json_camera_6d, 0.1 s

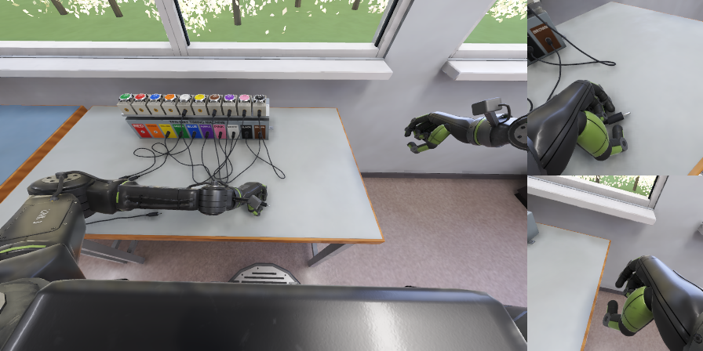R 411 -98 509, -40 39 83, 19 -85 49, 12, tips 17 27 106, 17 67 108, 7 43 74, -10 41 66, -21 39 59. L -1 104 610, 39 64 66, -32 77 -55, 13, tips 17 -27 106, 18 -66 108, 7 -44 75, -10 -40 66, -21 -39 59. Base. Head 1 56. Camera 559, 0 -56 -83
{"right": {"position": [0.411, -0.098, 0.509], "rotation": [-0.897, -0.351, -0.267, 0.189, -0.853, 0.486], "gripper": 0.012, "thumb": [0.017, 0.027, 0.106], "index": [0.017, 0.067, 0.108], "middle": [0.007, 0.043, 0.074], "ring": [-0.010, 0.041, 0.066], "little": [-0.021, 0.039, 0.059]}, "left": {"position": [-0.001, 0.104, 0.610], "rotation": [0.862, -0.001, -0.507, -0.324, 0.768, -0.552], "gripper": 0.013, "thumb": [0.017, -0.027, 0.106], "index": [0.018, -0.066, 0.108], "middle": [0.007, -0.044, 0.075], "ring": [-0.010, -0.040, 0.066], "little": [-0.021, -0.039, 0.059]}, "base": [0.000, 0.000, 0.000], "head": [0.021, 0.970]}

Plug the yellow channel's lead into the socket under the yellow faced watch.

{"right": {"position": [0.411, -0.098, 0.509], "rotation": [-0.897, -0.351, -0.267, 0.189, -0.854, 0.485], "gripper": 0.013, "thumb": [0.017, 0.028, 0.106], "index": [0.017, 0.067, 0.108], "middle": [0.007, 0.043, 0.074], "ring": [-0.010, 0.040, 0.065], "little": [-0.021, 0.040, 0.059]}, "left": {"position": [-0.002, 0.104, 0.610], "rotation": [0.862, -0.001, -0.507, -0.324, 0.768, -0.553], "gripper": 0.012, "thumb": [0.017, -0.030, 0.106], "index": [0.018, -0.064, 0.108], "middle": [0.007, -0.044, 0.075], "ring": [-0.010, -0.040, 0.066], "little": [-0.021, -0.039, 0.059]}, "base": [0.000, 0.000, 0.000], "head": [0.021, 0.969]}
